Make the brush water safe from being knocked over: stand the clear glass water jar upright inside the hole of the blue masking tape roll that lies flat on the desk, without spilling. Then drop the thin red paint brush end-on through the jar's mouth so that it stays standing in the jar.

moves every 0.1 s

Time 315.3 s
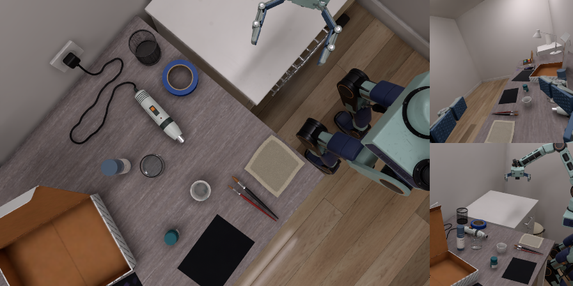C589 R537678301467507406406507534138e626627330

hold
R497502498501501500500
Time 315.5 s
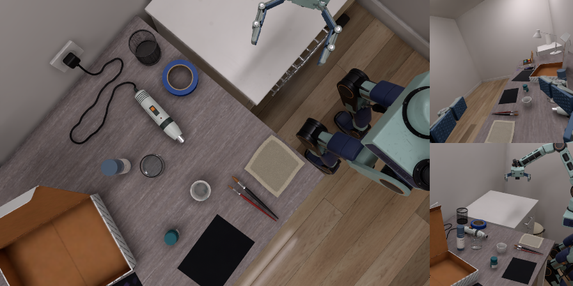C589 R537678301466507406406506534138e626627330

R493505494501502499496
R487510487502505497500
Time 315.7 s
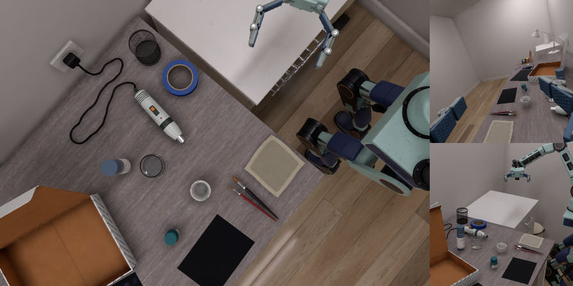C589 R535679299465509407407507536136e626626330

R479517479504508496493
R472521473506511495500
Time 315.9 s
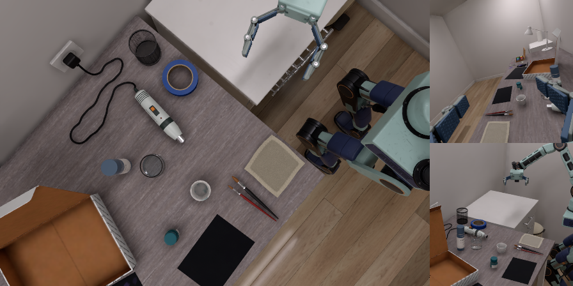C589 R530683293459513410410509543131e625625327

R468524469507513494497
R467525469507513494500
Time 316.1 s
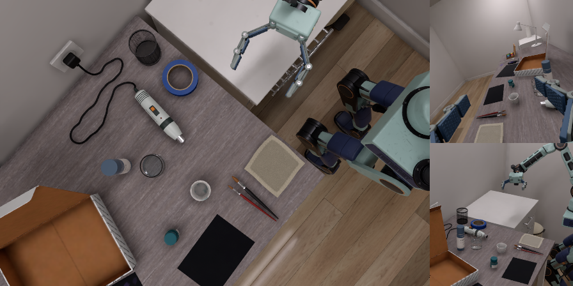C589 R522689287451519415415511552128e623622323

R466526469508513494497
R466526469508513494500
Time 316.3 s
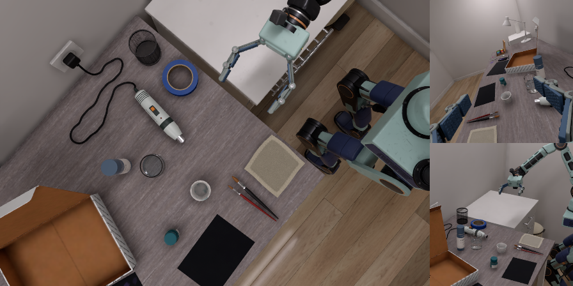C589 R515694280444526421421511560124e621621319

R467526467507514494497
R467526468507514494500
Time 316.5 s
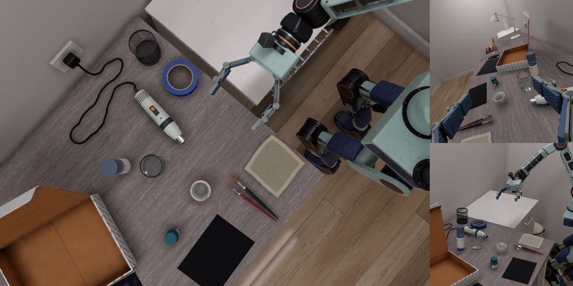C589 R508700273438532428427512568121e618620316

R467525469508514493497
R466526468508514493500
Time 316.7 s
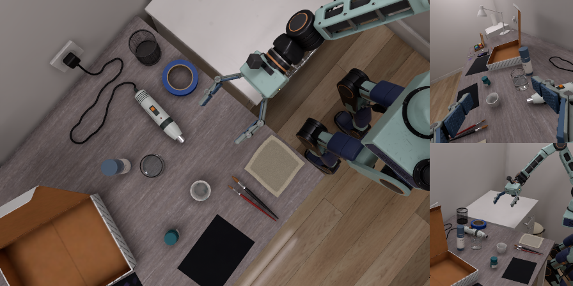C589 R500706266433540437435511575118e614620313

R466526468507514494497
R466527470507514494500
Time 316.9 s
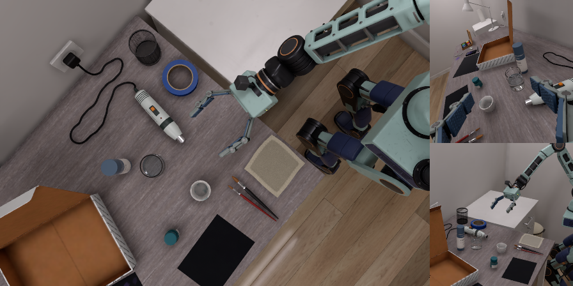C589 R492712259429545446443510582115e609621310

R466528471508514493497
R468529474507513493500
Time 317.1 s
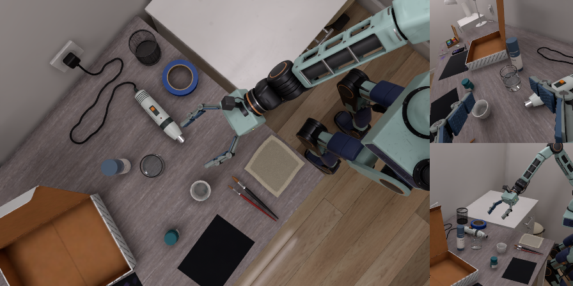C589 R485718253427552456452508587111e601623305

R470529477506512494500
R470528481507512495497
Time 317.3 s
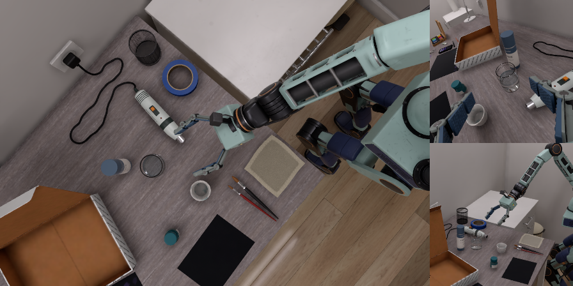C589 R479725248426557464460506592110e594625295

R471527484507512495500
R474525488506511496500
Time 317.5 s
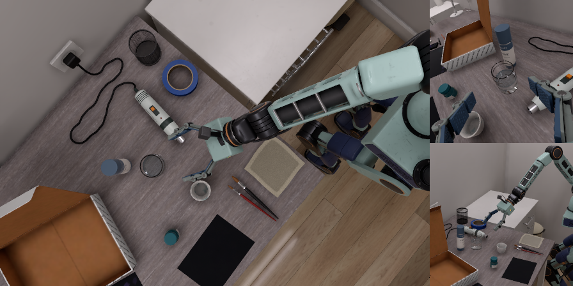C589 R473731245426562473468503595108e588627282

R481518492504508498500
R488510496503505499500
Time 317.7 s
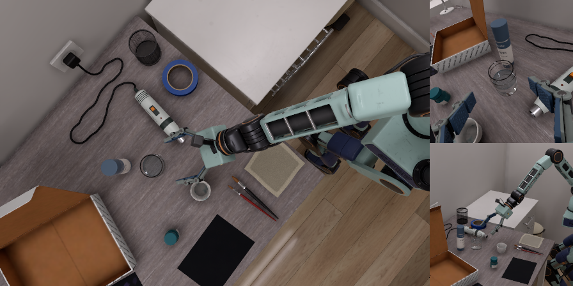C589 R470734244426563477472501596108e585630273

R494504500
hold
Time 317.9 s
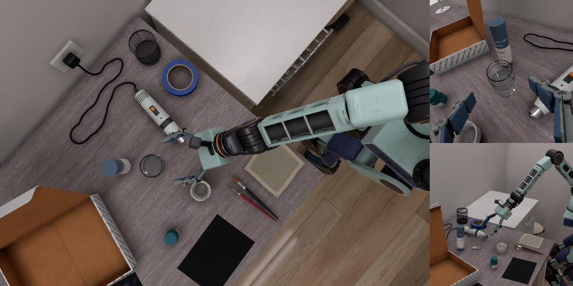C589 R469735244426564480474500597108e584631270

hold
hold
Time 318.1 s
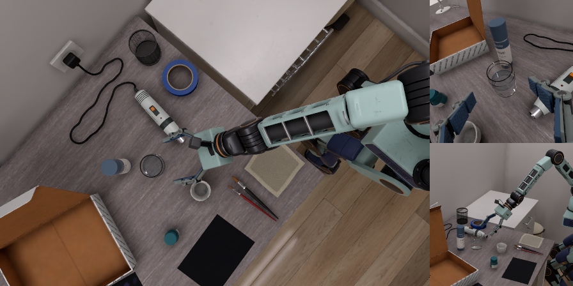C589 R469735243426564480474500597108e584631269

R497502499e498502495
R493505499e495506494
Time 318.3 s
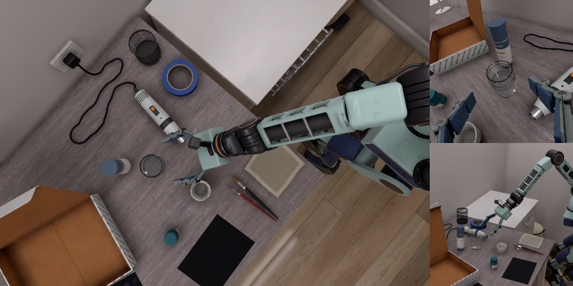C589 R468736243426564480474500596108e584631268

R487511497e489512494
R482515496e485518493
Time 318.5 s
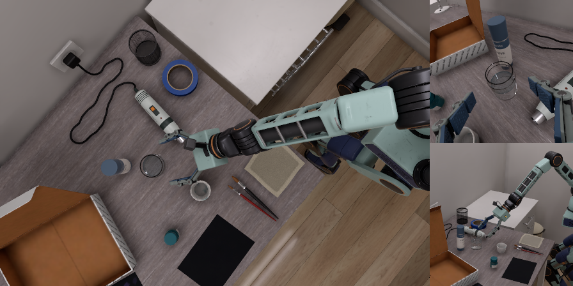C589 R464738243426564480474500597108e582633267

R478518495e483522492
R476520495e481525492
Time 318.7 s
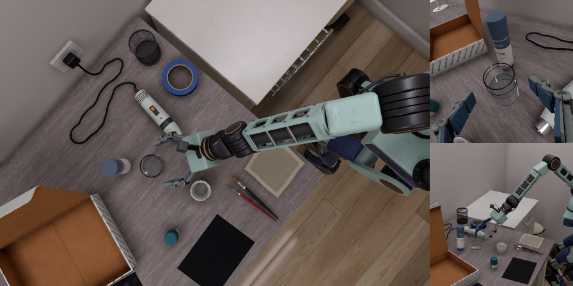C589 R459743241426564480474500596108e578638266

R477519495e482524495
R480516495e485522498
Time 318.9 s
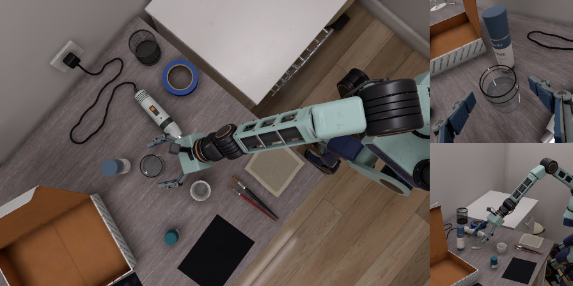C589 R454747240426564480474500596108e574644265

R486511497499500501500
R492506498
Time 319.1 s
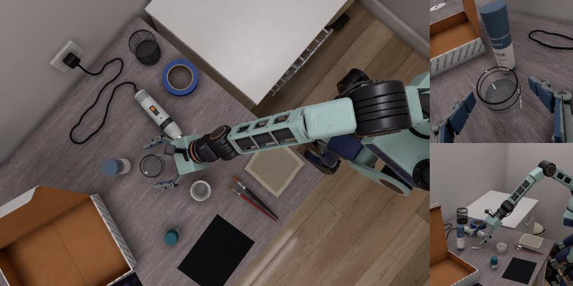C589 R452749240426564479474500596108e571648265

hold
R499501500
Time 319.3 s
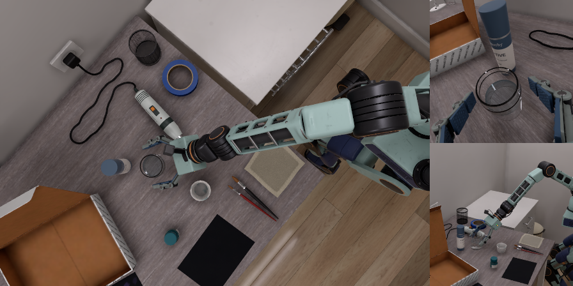C589 R451749239425563479474500596108e570649265

R500500501500500500460
R500500500500500500460
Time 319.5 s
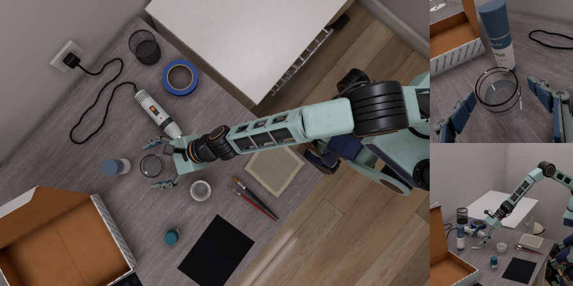C589 R451749240426563479474500596101e570649265

R500500500500500500460
R500500500500500500460
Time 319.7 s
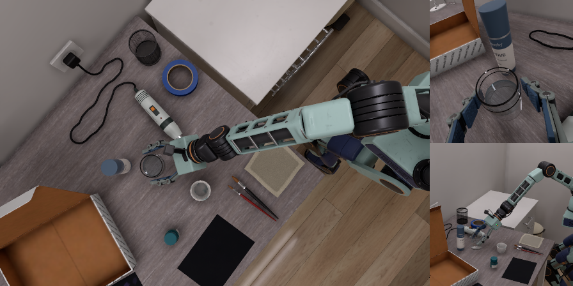C589 R451749239426563479474500596075e570649265

R500500500500500500470
hold
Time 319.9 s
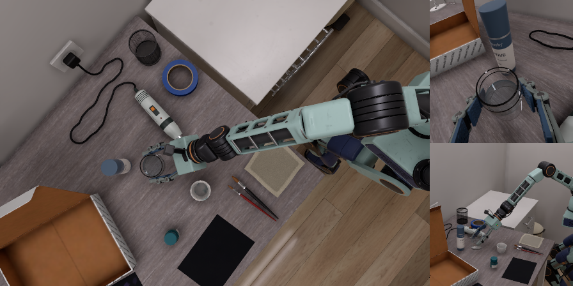C589 R451749239425563479474500596070e570649265

hold
hold
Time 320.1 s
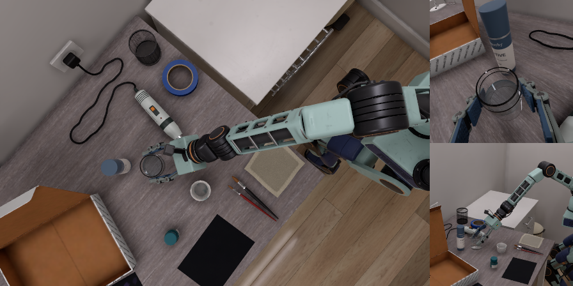C589 R451749239425563479474500596069e570649265

hold
hold
R500495500500501500500
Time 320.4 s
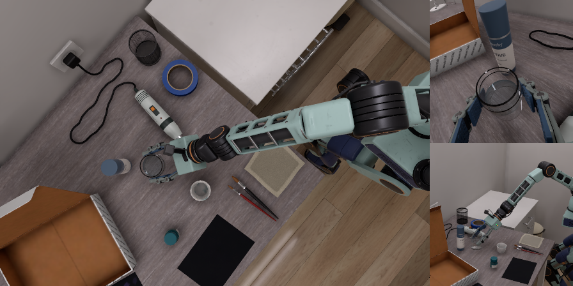C589 R451749239426563479474500596069e570649265

R500488501500502500500
R500476501500503500500
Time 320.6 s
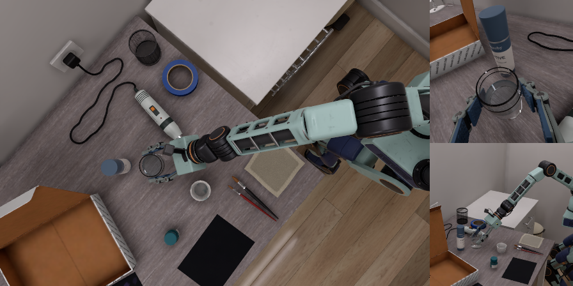C589 R451746240425564481476500597069e571647265

R501467504500505500500
R504460514500508500500
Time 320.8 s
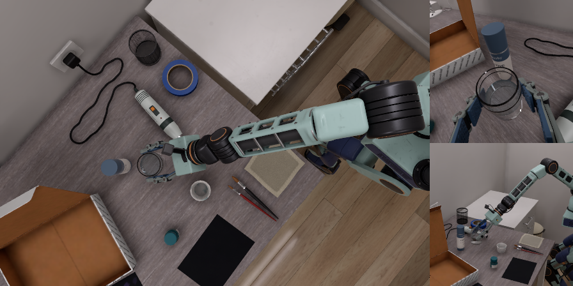C589 R452739241424564484480500598069e574643264

R508461526500510500500
R511471540500510500500
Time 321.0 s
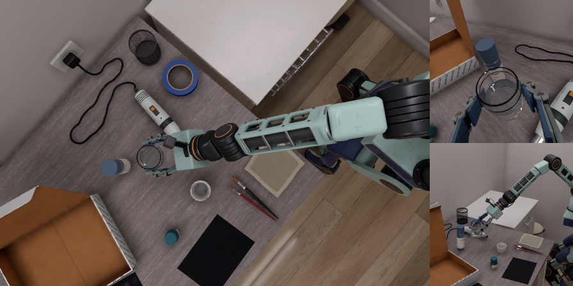C589 R454730248423564490488501599069e578638264

R513485548501509500500
R513495551500509500500
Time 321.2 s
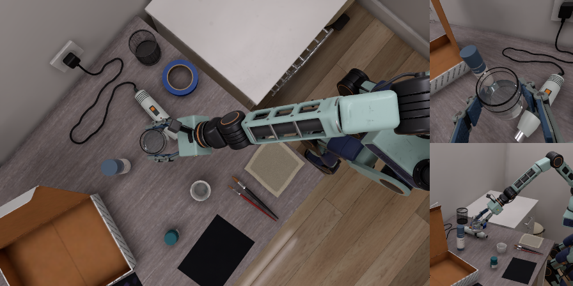C589 R456728259423564496494500600069e582633265

R514498553500509500500
R514499554500508500500
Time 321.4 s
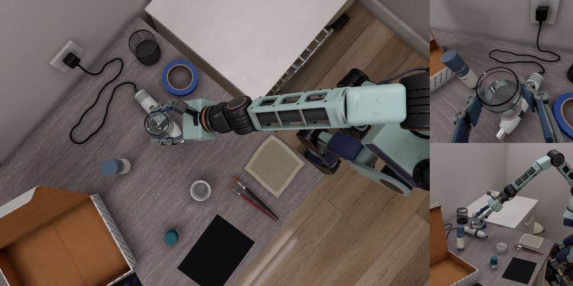C589 R459728268423564500500500600069e584631266

R514500552501508500500
R514499552501509500500e505495503
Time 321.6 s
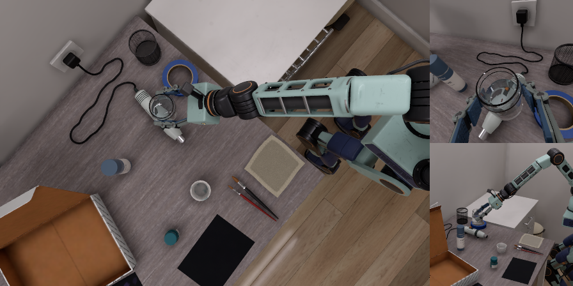C589 R462728280423564504506500600069e585630268

R514500551500509500500e503497505
R514505553500509500500
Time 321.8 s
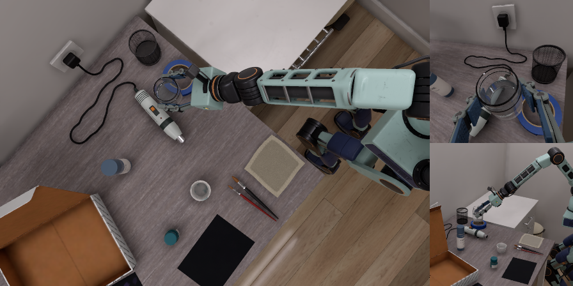C589 R466729294423563510514500599069e586629269

R513510548500509500500
R510518538501509499500
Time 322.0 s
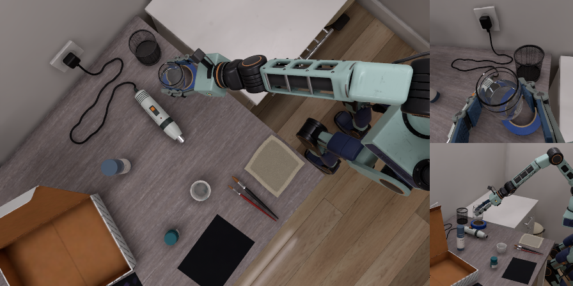C589 R469731304424563516521501598069e585629270

R506523523501508500500e485517481
R503520511501505500500e487517478
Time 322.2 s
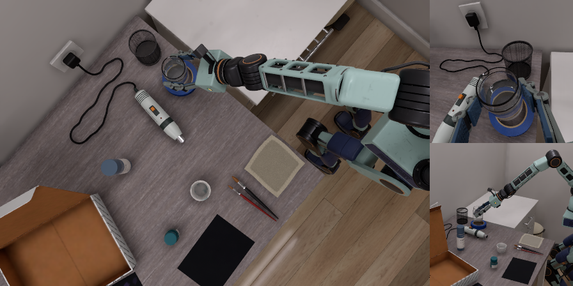C589 R470737308425564520525500597069e582633267

R502513503500503500500
R501506500
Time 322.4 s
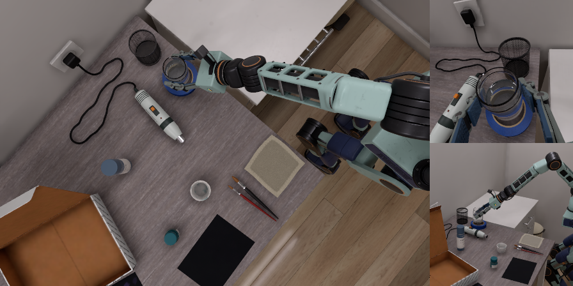C589 R470739309426564521527500596069e580636264

hold
hold
